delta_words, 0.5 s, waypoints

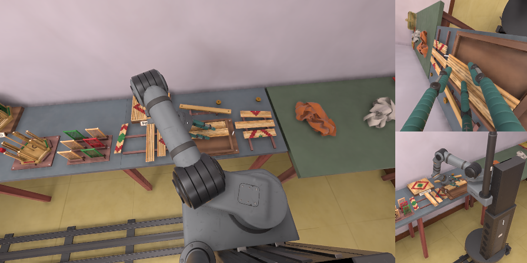R 54 805 447, 77 63 8, -22 39 -90, 50. Base. Head -6 61. Camera 873, 0 87 49, 100 0 0

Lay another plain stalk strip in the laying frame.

R down 11 tipnear 1 tipleft 2 close 5 B500499500
